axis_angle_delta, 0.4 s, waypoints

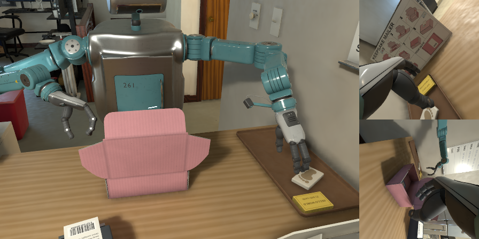R 469 -194 153, 58 11 -81, 5 98 17, 39, tips 15 20 124, 21 74 125, 4 74 125. L 660 392 134, -2 17 -99, -100 -6 1, 81, tips 15 1 124, 21 -95 125, 4 -95 125. Base. Camera 1239 -19 593, -87 15 -47, 16 99 1

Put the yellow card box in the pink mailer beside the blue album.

right position: 0.0 0.0 -0.1; gripper: 4.0; thumb: 0.0 0.0 0.0; index: 0.0 0.1 0.0; middle: 0.0 -0.1 0.0
left position: 4.9 5.8 -3.2; rotation: 0.15 -0.20 -0.97 1.3; gripper: 8.1; thumb: 0.0 0.0 0.0; index: 0.0 0.0 0.0; middle: 0.0 0.0 0.0
base: 0.0 0.0 0.0
